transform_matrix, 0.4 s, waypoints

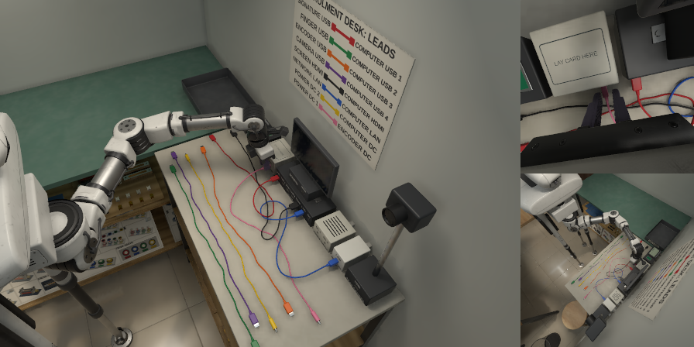R 847 156 48, 18 0 -98, 0 -100 0, 20. Base. Camera 444 -601 976, 30 59 -75, 89 -45 1
matrix: 0.984 -0.001 0.178 0.847 -0.001 -1.000 -0.003 0.156 0.178 0.003 -0.984 0.048; gripper: 0.020
base: 0.000 0.000 0.000

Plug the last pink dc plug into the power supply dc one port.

matrix: 0.965 -0.192 0.177 0.822 -0.189 -0.981 -0.036 0.081 0.180 0.002 -0.984 0.074
